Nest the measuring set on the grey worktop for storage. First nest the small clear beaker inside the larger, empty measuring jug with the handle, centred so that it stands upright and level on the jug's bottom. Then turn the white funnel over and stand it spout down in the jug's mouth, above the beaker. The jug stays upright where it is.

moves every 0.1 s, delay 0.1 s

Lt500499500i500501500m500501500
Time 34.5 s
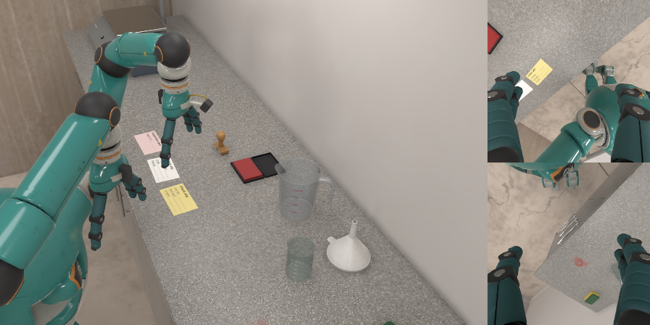C538 R443672424500600500535500594126t500425646i512574647m488574647e416639360 L467673487500600499466499406126t500575645i512426647m488426647e421645538

L502500500t500491500i500509500m500509500
L505500501t500488500i500512500m500512500
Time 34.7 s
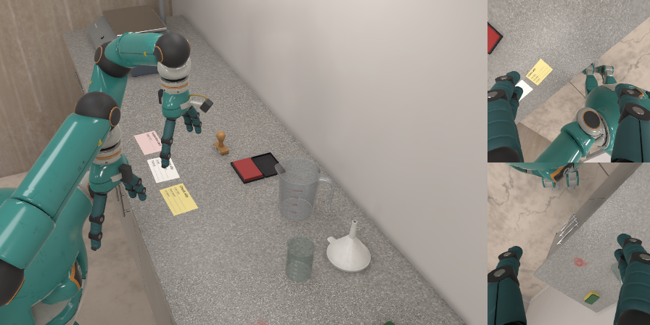C538 R443672424500600500535500594126t500425646i512574647m488574647e416639360 L467673487500600499466499406126t500574646i512427647m488427647e421645538

L505500501t500489500i500511500m500511500
L503500500t500492500i500511500m500511500
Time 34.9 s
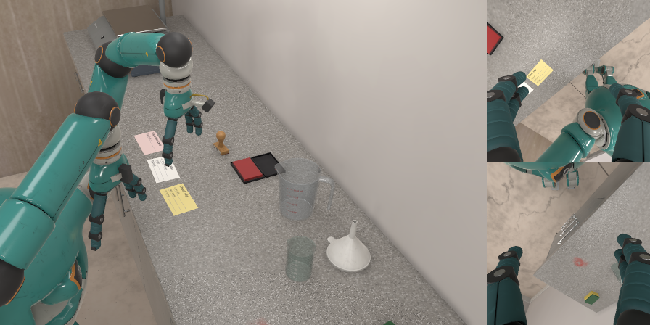C538 R443672424500600500535500594126t500425646i512574647m488574647e416639360 L468673487500600499466499406112t500565646i512436647m488436647e421644537

Lt500493500i500511500m500511500
Lt500494500i500511500m500511500
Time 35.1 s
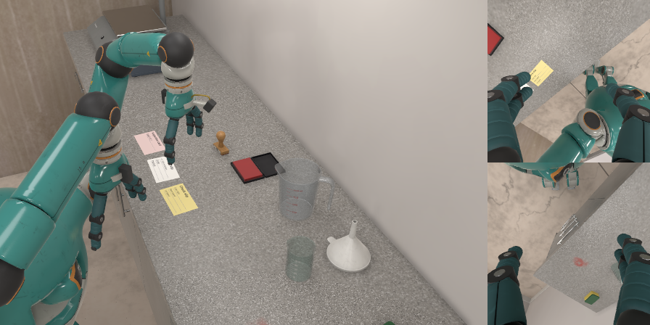C538 R443672424500600500535500594126t500425646i512574647m488574647e416639360 L468673487500600499466499406101t500560646i512442647m488442647e422644537

Lt500494500i500511500m500511500
Lt500494500i500511500m500511500
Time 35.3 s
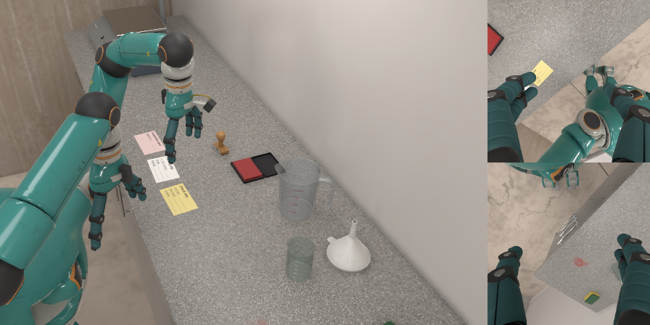C538 R443672424500600500535500594126t500425646i512574647m488574647e416639360 L468673487500600499466499406090t500556646i512449647m488449647e422644537

Lt500493500i500511500m500511500
L501500502t500492500i500511500m500511500
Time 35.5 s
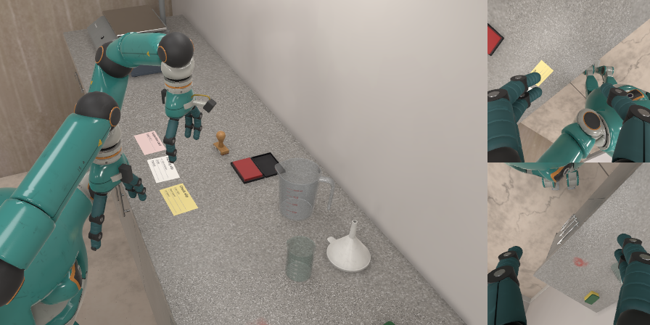C538 R443672424500600500535500594126t500425646i512574647m488574647e416639360 L468673487500600499466499406080t500553646i512456647m488456647e422644537

L503500505498500499500t500491500i500512500m500512500
L506500508497500499500t500491500i500512500m500512500
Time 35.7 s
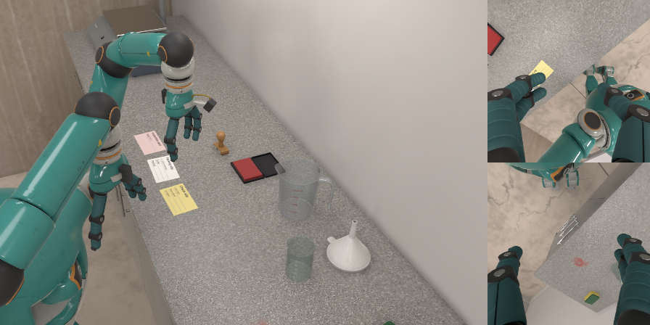C538 R443672424500600500535500594126t500425646i512574647m488574647e416639360 L469673488500600499466499406069t500548646i512462647m488462647e422644537

L509500512496500499500t500491500i500512500m500512500e500507509
L512500516495500498500t500490500i500513500m500513500e499510511
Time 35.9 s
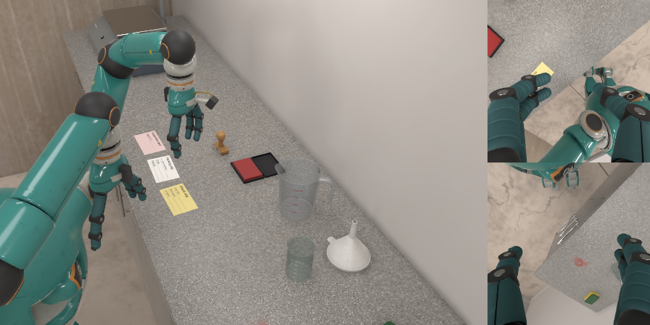C538 R443672424500600500535500594126t500425646i512574647m488574647e416639360 L470673490501600496466497406056t500543646i512469647m488469647e422646539

L515501519493500497500t500488500i500511500m500511500e502514515
L517503521492501497500t500488500i500506500m500506500e505518517
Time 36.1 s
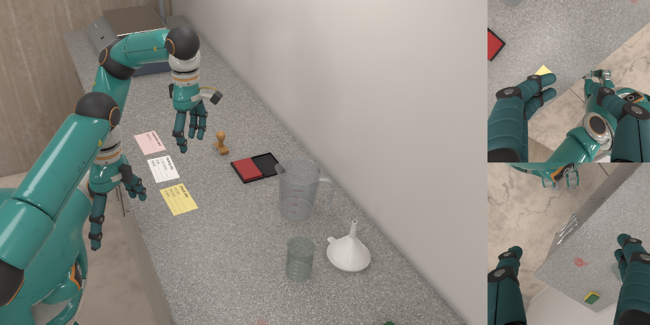C538 R443672424500600500535500594126t500425646i512574647m488574647e416639360 L473673493503600492465493406043t500537646i512477647m488477647e422648541

L520506522492501497500t500487499i500504499m500504499e507520517
L523510523492501498500t500497499i500503499m500503499e510523517
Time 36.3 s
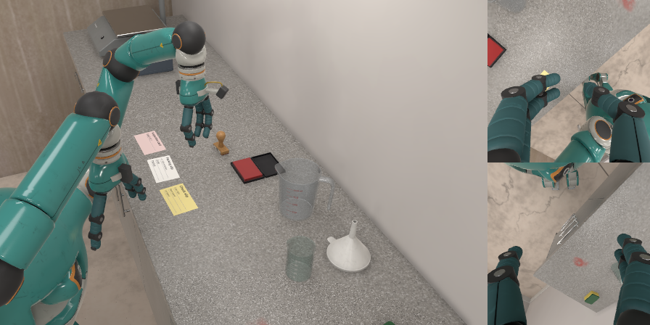C538 R443672424500600500535500594126t500425646i512574647m488574647e416639360 L477674498505599485464488407031t500529646i512481647m488481647e423652545

L525512522492502498500t500492498i500508498m500508498e513525516
L528516520493504497500t500495500i500500501m500500501
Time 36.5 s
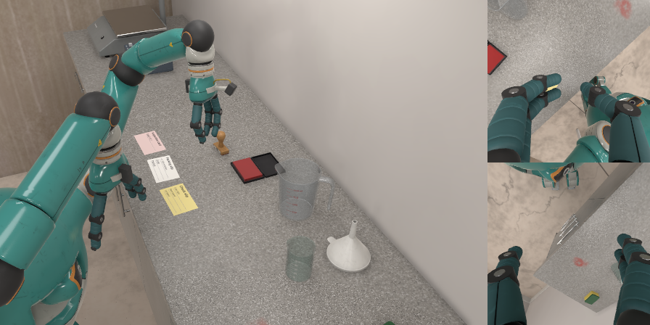C538 R443671424500600500535500594126t500425646i512574647m488574647e416639360 L482676502506597479463482409026t500525645i512482646m488482646e425657549

L530520516493505497500t500496500i500498500m500498500e520528511
L532522511494506498500i500498500m500498500e524528507
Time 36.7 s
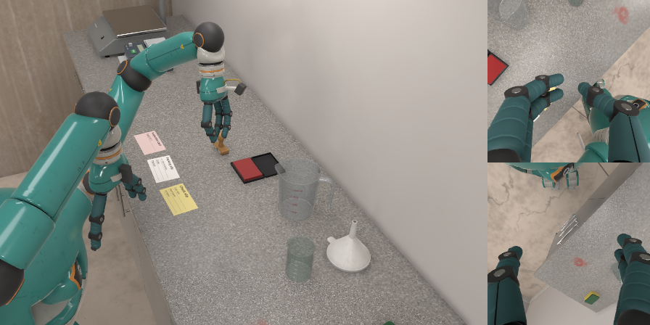C538 R443672424500600500535500594126t500425646i512574647m488574647e416639360 L489680506508596473459478411020t500521645i512484646m488484646e429663552

L534525505495507499500t500499500i500498500m500498500e528527503
L535527498496509498500e530525499
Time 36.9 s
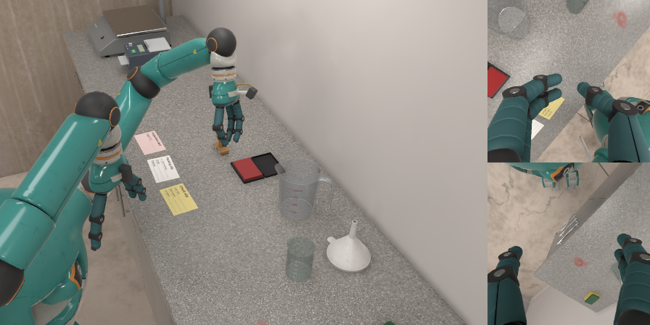C538 R443672424500600500535500594126t500425646i512574647m488574647e416639360 L496685508507594468455474415021t500521645i512483646m488483646e434669554

L535527491498510498500e532522493
L534525484500511498500e533519488
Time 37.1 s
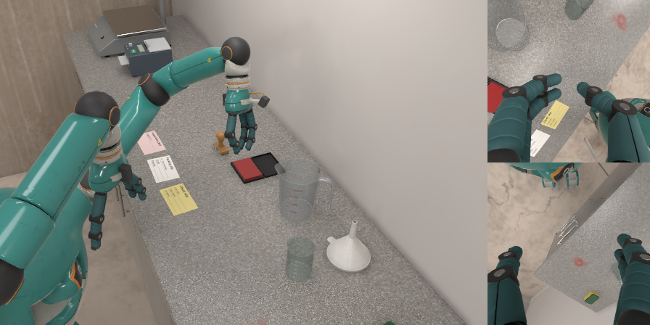C538 R443672424500600500535500594126t500425646i512574647m488574647e416639360 L504691507506593465448473419021t500520645i512482646m488482646e441675554

L533523478502512497500e534514483
L532520472504513496500e533509479
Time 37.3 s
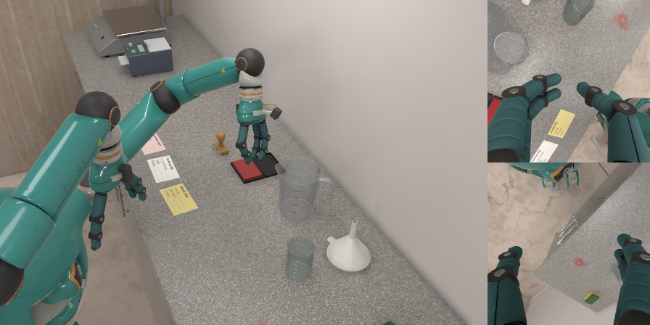C538 R443672424500600500535500594126t500425646i512574647m488574647e416639360 L511696503504594465441474424021t500520645i512482646m488482646e448679551

L530516468505514495500e532503475
L527511466507514494500e530499472
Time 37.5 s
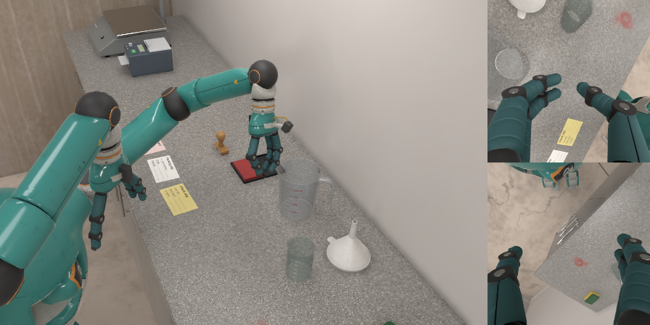C538 R443671424500600500535500594126t500425646i512574647m488574647e416639360 L518700496503595468432478430021t500520645i512482646m488482646e456682547

L524507465509514494500e526495470
L522502464510514493500e523489468
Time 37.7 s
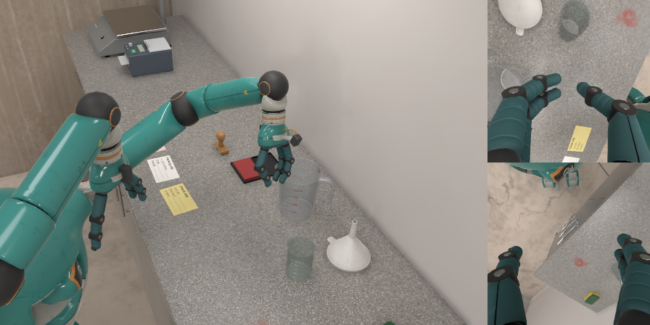C538 R443672424500600500535500594126t500425646i512574647m488574647e416639360 L524702488504596473424486437021t500520645i512482646m488482646e463682540

L519498466510513492500e519487469
L516494469511512491500e515485470
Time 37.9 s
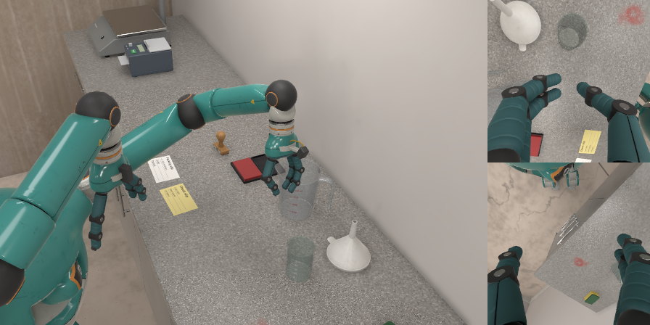C538 R443672424500600500535500594126t500425646i512574647m488574647e416639360 L529702480507598480417495445021t500520645i512482646m488482646e468679533

L514491472511511491500e512484471
L512488474511510492500e508482472
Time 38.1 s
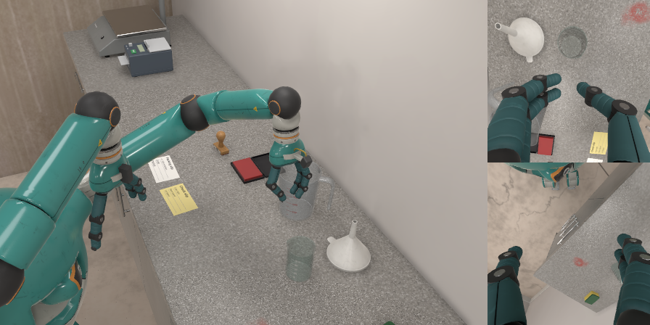C538 R443672424500600500535500594126t500425646i512574647m488574647e416639360 L532701474512599488412505452021t500520645i512482646m488482646e472676527

L510486478511509492500e504481475
L508486481510508492500e503485478
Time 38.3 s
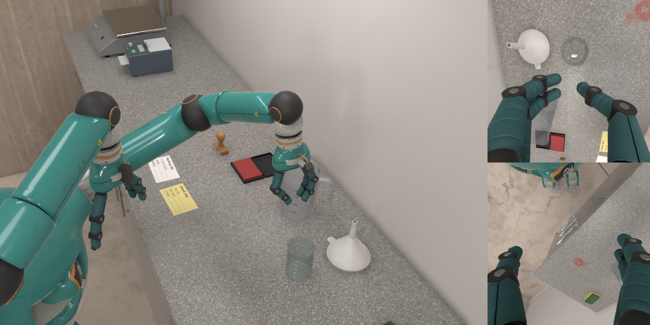C538 R443672424500600500535500594126t500425646i512574647m488574647e416639360 L535698469517598495410514460021t500520645i512482646m488482646e474672520

L506486485509506493500e501486481
L505488489507504494500e499487486
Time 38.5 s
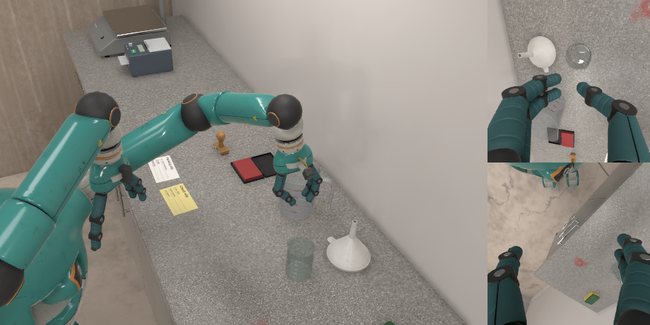C538 R443672424500600500535500594126t500425646i512574647m488574647e416639360 L536695465523597501409522466021t500520645i512482646m488482646e475669515

L504490491506504495500e499490489
L502492494504503496500e500493492
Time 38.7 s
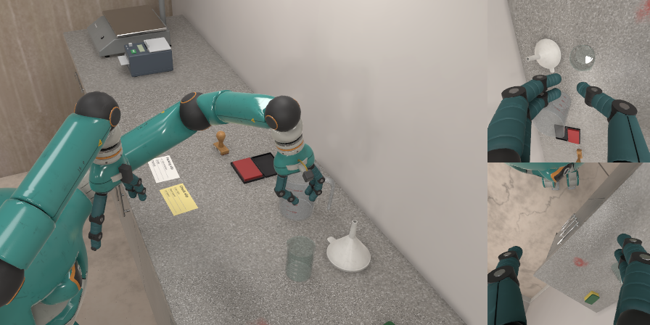C538 R443672424500600500535500594126t500425646i512574647m488574647e416639360 L538692463527596506409527470021t500520645i512482646m488482646e474666511

L501496496502501498500e499496496
L501499499501500499500
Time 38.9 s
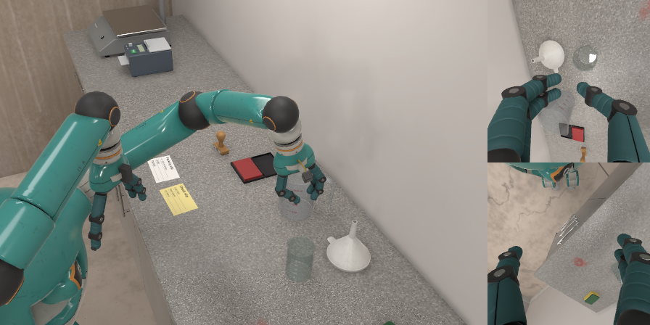C538 R443672424500600500535500594126t500425646i512574647m488574647e416639360 L538690462529595508409530473021t500520645i512482646m488482646e474664510

hold
hold
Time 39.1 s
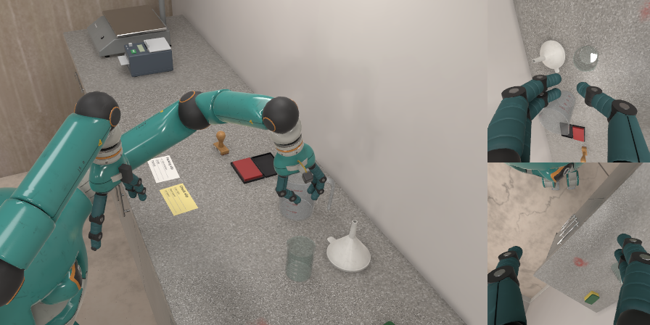C538 R443672424500600500535500594126t500425646i512574647m488574647e416639360 L538690462530595508409531473021t500520645i512482646m488482646e474663509

L504509501
L509520502
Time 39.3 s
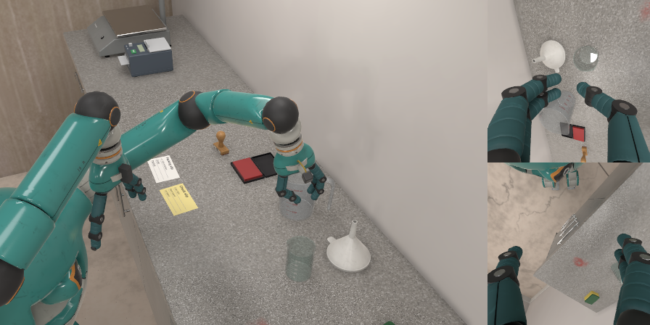C538 R443672424500600500535500594126t500425646i512574647m488574647e416639360 L539691462530595508409531473021t500520645i512482646m488482646e474664509

L515532504
L517540505
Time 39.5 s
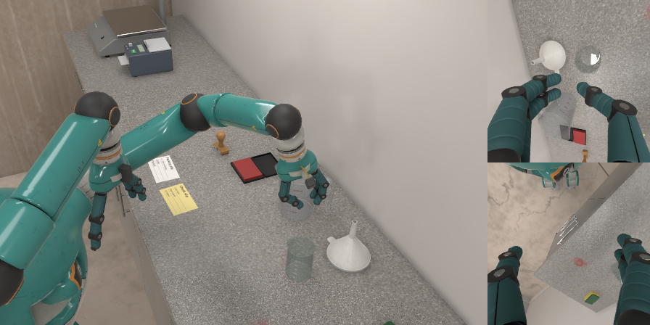C538 R443672424500600500535500594126t500425646i512574647m488574647e416639360 L542698463530595508409531473021t500520645i512482646m488482646e476667510

L514545504
L509544503
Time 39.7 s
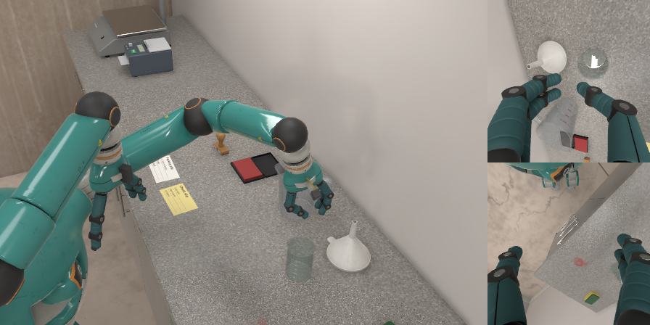C538 R443672424500600500535500594126t500425646i512574647m488574647e416639360 L545705463530595508409531473021t500520645i512482646m488482646e476669511

L504535502
L501523501500500500500
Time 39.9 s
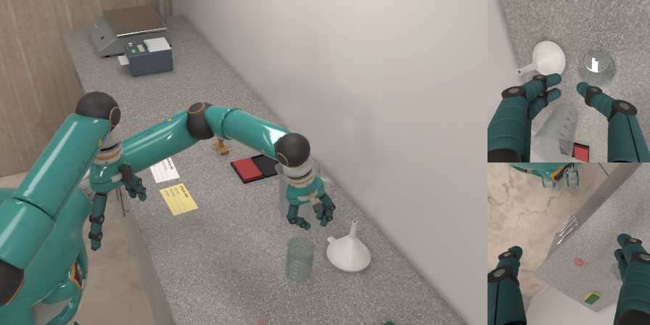C538 R443672424500600500535500594126t500425646i512574647m488574647e416639360 L546715464530595508409531473021t500520645i512482646m488482646e478673512

L500511500
hold
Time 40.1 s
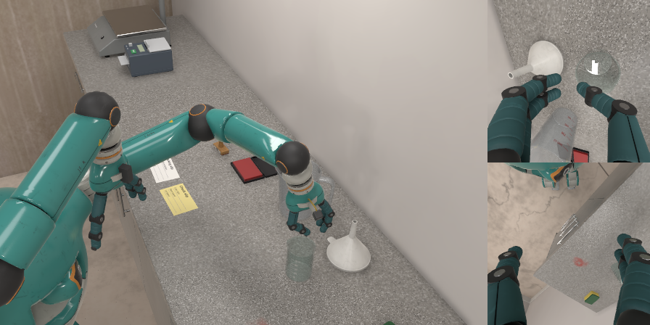C538 R443672424500600500535500594126t500425646i512574647m488574647e416639360 L546719464529595508409531473021t500520645i512482646m488482646e478675514

hold
L501507496
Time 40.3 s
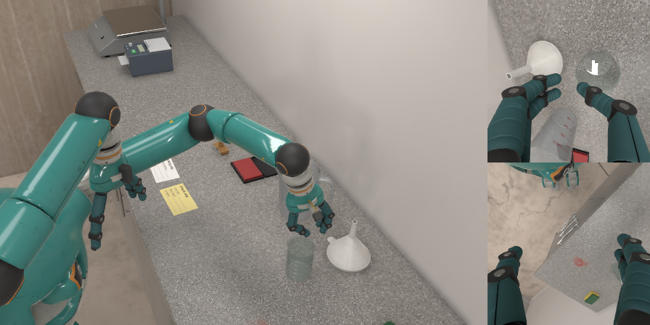C538 R443672424500600500535500594126t500425646i512574647m488574647e416639360 L546719464530595508409531473021t500520645i512482646m488482646e478675514

L502516493
L502520493
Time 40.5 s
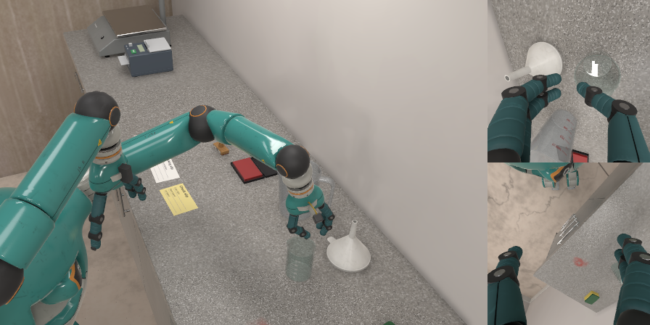C538 R443672424500600500535500594126t500425646i512574647m488574647e416639360 L546721463530595508409531473021t500520645i512482646m488482646e478676513

L501520495
L500518497
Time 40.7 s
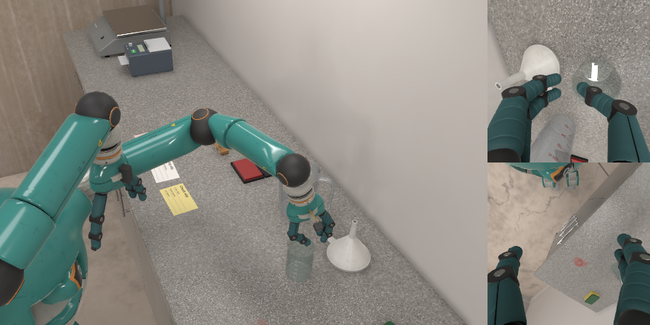C538 R443672424500600500535500594126t500425646i512574647m488574647e416639360 L547726461530595508409531473021t500520645i512482646m488482646e479678513

L500516500
L500509500
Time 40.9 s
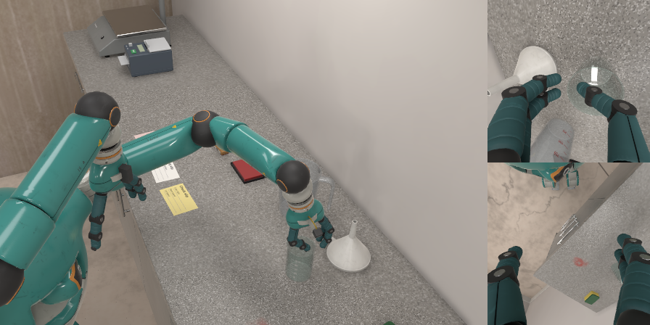C538 R443672424500600500535500594126t500425646i512574647m488574647e416639360 L547730461529595508409531473021t500520645i512482646m488482646e480679513

hold
hold
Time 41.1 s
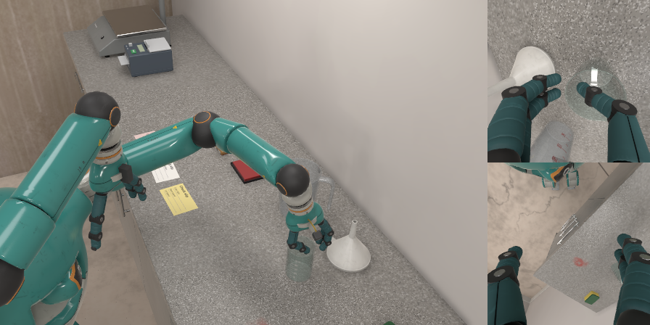C538 R443672424500600500535500594126t500425646i512574647m488574647e416639360 L547731461529595508409531473021t500520645i512482646m488482646e480680513

Lt500497500i500504500m500504500
Lt500496500i500505500m500505500
Lt500496500
